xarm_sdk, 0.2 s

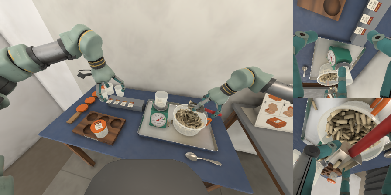R 516 -324 957, 23 32 -92, -97 16 -18, 88, tips 0 -11 147, 67 40 145, -53 42 145. L 514 179 1068, 16 -7 -99, 80 60 9, 96, tips 0 56 146, 48 -28 146, -49 -28 146. Base. Head 0 40. Camera 111 -1 1369, 76 0 -65, 0 -100 0
right.set_servo_cartesian([515.6, -324.2, 956.7, -168.8, 20.1, -95.7])
right.set_gripper_position(529)
right.move_thumb(0.0, -10.6, 147.1)
right.move_index(67.0, 40.4, 144.5)
right.move_middle(-53.4, 41.8, 145.2)
left.set_servo_cartesian([514.3, 179.0, 1068.2, 175.0, 8.6, 126.2])
left.set_gripper_position(576)
left.move_thumb(0.0, 56.4, 146.4)
left.move_index(48.2, -27.8, 146.2)
left.move_middle(-48.9, -28.1, 146.3)
base.move(0.0, 0.0, 0.0)
head.move(0.0, 40.1)

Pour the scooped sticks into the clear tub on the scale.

right.set_servo_cartesian([533.0, -320.9, 965.3, -168.0, 22.6, -71.4])
right.set_gripper_position(441)
right.move_thumb(0.0, 11.7, 133.4)
right.move_index(65.9, 30.9, 146.2)
right.move_middle(-48.4, 20.5, 146.8)
left.set_servo_cartesian([513.8, 178.9, 1068.7, 175.0, 8.7, 126.2])
left.set_gripper_position(577)
left.move_thumb(0.0, 56.6, 146.3)
left.move_index(48.4, -28.0, 146.2)
left.move_middle(-49.0, -27.7, 146.2)
base.move(0.0, -0.1, 0.0)
head.move(0.1, 40.1)
